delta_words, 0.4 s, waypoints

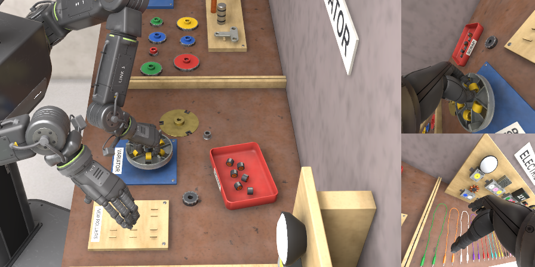R -156 893 712, 0 100 0, 92 0 -39, 81, tips 13 -10 103, 18 89 104, 3 90 105, -11 90 102, -24 88 86. L -123 1162 1113, -1 96 28, -100 0 -4, 4, tips 13 -28 104, 13 -51 105, 6 -38 53, -8 -35 47, -18 -35 43. Base. Camera 1235, 1 70 71, 100 -1 0

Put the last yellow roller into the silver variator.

R right 0 tipaway 0 L down 7 close 4t502489497i501511497m500501500r499499500l500500500 B500500500
